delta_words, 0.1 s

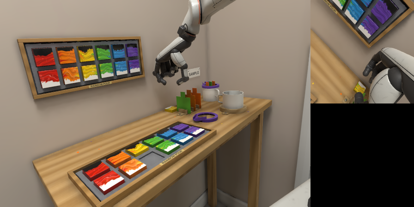R 57 133 780, 5 100 6, -81 0 59, 32, tips 22 29 159, 22 103 160, 9 62 105, -14 57 93, -30 55 84. Base. Camera 280, -3 26 97, 100 10 0

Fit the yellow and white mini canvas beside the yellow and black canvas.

R down 1 away 11 tipaway 1 ccw 9t500500500i499500500m500500499r500500500l500500500 B500500500
